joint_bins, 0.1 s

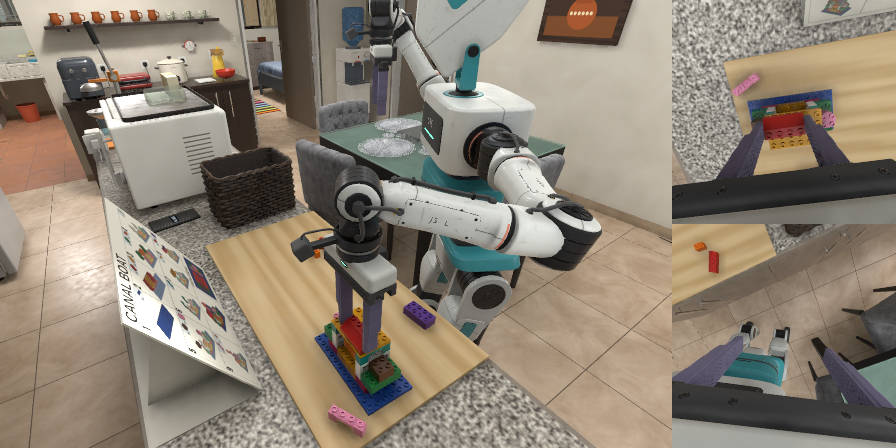R joints 150 36 -99 110 -36 100 -106, 275 -131 333, 0 0 -100, 0 -100 0, 128. L joints 88 85 -72 89 89 -105 33, 386 552 125, 0 0 -100, 50 -87 0, 62. Torso joints 396. Base. Camera 416 982 601, 0 -85 -52, -100 2 -3

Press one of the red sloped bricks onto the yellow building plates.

128 128 128 128 128 128 128 255 128 128 128 128 128 129 128 105 128 128 128 128
